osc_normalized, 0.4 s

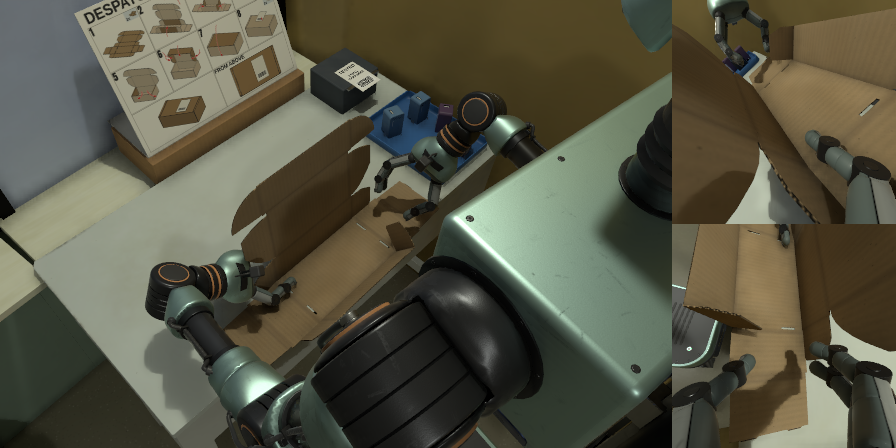R 464 -166 64, 19 57 -80, 93 15 33, 58, tips 0 -40 146, 12 35 146, -12 35 146. L 479 83 32, -2 -89 -46, -76 32 -57, 48, tips 0 32 145, 12 -33 147, -12 -33 146. Base. Camera -22 375 926, 47 -38 -80, -60 -80 3

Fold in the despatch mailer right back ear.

[0.232, 0.033, -0.087, -0.041, 0.154, -0.001, 0.11, 0.000, 0.000, 0.000, 0.000, 0.000, 0.000, 0.000, 0.000, 0.000, 0.002, 0.000, -0.002, 0.000, 0.000, 0.000, -0.13, 0.000, 0.000, 0.000, 0.000, 0.000, 0.000, 0.000, 0.000, 0.000, 0.000, 0.000, 0.000]
